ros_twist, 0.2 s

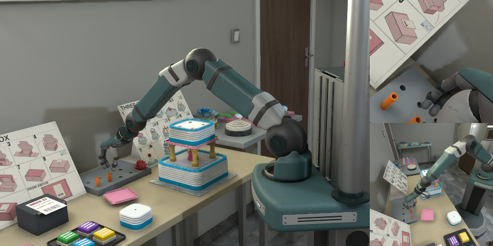R 637 -405 849, 11 -8 -99, 80 -59 14, 21, tips 15 29 125, 24 65 126, 6 65 125. Base. Camera 333 1171 1413, 1 -97 -25, -100 1 -5

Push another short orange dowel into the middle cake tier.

twist: {linear: {x: 0.010, y: -0.010, z: -0.081}, angular: {x: 0.00, y: 0.00, z: 0.00}}
gripper: {position: 0.020}
thumb: {thumb_x: 0.000, thumb_y: 0.018, thumb_z: -0.001}
index: {index_x: 0.000, index_y: -0.018, index_z: -0.001}
middle: {middle_x: 0.000, middle_y: -0.012, middle_z: 0.000}
cmd_vel: {linear: {x: 0.000, y: 0.000}, angular: {z: 0.00}}
